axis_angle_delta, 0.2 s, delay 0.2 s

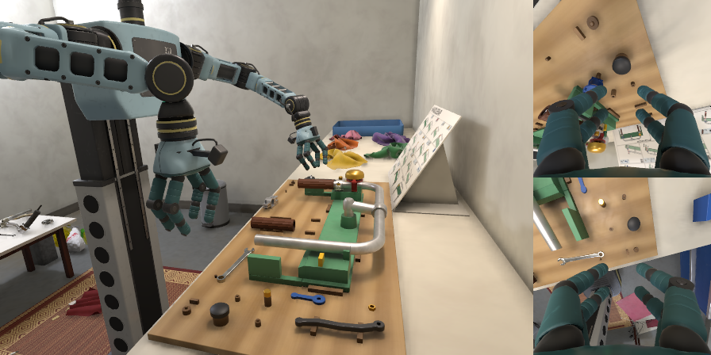R 394 -383 163, 0 0 -100, -28 -96 0, 36, tips 19 -26 131, 19 26 131, -19 26 131, -19 -26 131. L 487 315 92, 32 -19 -93, 51 86 0, 39, tips 19 28 131, 19 -28 131, -19 -28 131, -19 28 131. Base. Camera 679 -823 364, -30 92 -26, 95 30 -6

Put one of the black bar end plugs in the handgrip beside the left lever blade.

right position: 0.0 0.0 0.0; rotation: -0.26 0.96 0.02 0.1; index: 0.0 0.0 0.0; middle: 0.0 0.1 0.0; ring: 0.0 0.0 0.0
left position: -0.3 0.2 -0.5; rotation: -0.49 -0.87 -0.01 9.0; gripper: 4.0; thumb: 0.0 0.0 0.0; index: 0.0 0.0 0.0; middle: 0.0 0.0 0.0; ring: 0.0 0.0 0.0
base: 0.0 0.0 0.0
